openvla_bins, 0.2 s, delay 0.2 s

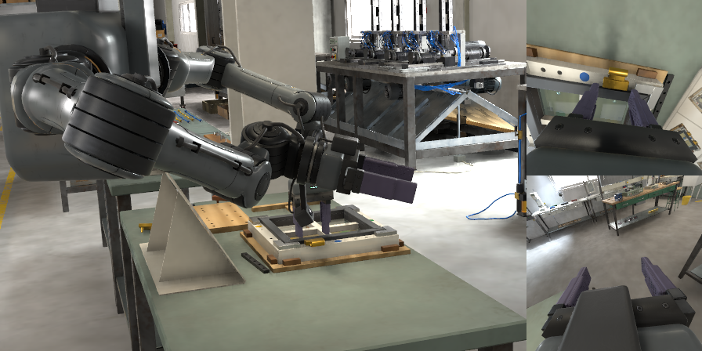R 202 11 1116, 97 23 -10, -15 21 -97, 94. L 115 127 1838, 6 98 21, -97 11 -24, 54. Base. Camera 575, -6 -98 -20

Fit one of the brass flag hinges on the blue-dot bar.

128 128 128 128 128 128 255 129 129 124 128 128 128 147 128 128 128
